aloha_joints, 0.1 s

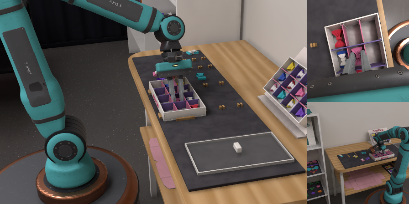R joints -21 -17 135 -26 63 -81, 449 57 37, 16 -35 -92, -91 -41 -1, 16. Camera 676 -1183 658, -22 87 -45, 97 22 -5
[-0.367, -0.295, 2.356, -0.448, 1.095, -1.409, 0.15]

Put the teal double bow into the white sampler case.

[-0.366, -0.299, 2.345, -0.445, 1.108, -1.417, 0.15]
